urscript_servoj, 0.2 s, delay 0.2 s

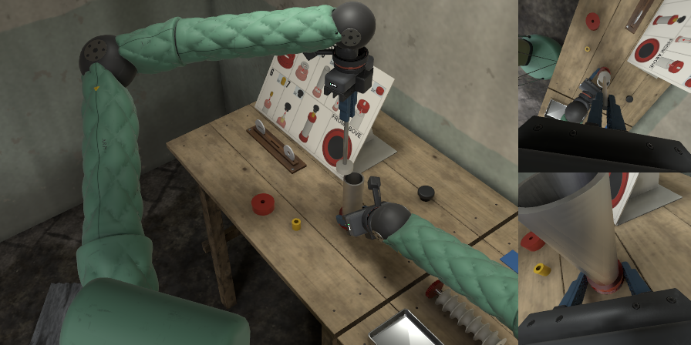R joints 96 9 -104 100 -105 28 -156, 686 357 27, 15 75 -64, 98 -19 0, 60. L joints -39 121 60 106 117 -98 -31, 678 386 329, -1 0 -100, 95 30 0, 9. Torso joints 485. Base. Camera 34 -368 1117, 35 63 -69, 84 -54 -7
servoj([1.6788, 0.1512, -1.8146, 1.7412, -1.8346, 0.4825, -2.7247]) # right
rq_move(115) # right
servoj([-0.6857, 2.1192, 1.0434, 1.8479, 2.0412, -1.7058, -0.5327]) # left
rq_move(234) # left
set_torso([0.485])
set_base([0.000, 0.000, 0.0000])

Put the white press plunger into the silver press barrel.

servoj([1.6785, 0.1501, -1.8154, 1.7405, -1.8347, 0.4834, -2.7243]) # right
rq_move(138) # right
servoj([-0.7026, 2.1507, 1.0464, 1.8489, 2.0486, -1.6736, -0.4974]) # left
rq_move(255) # left
set_base([0.000, 0.000, -0.0006])
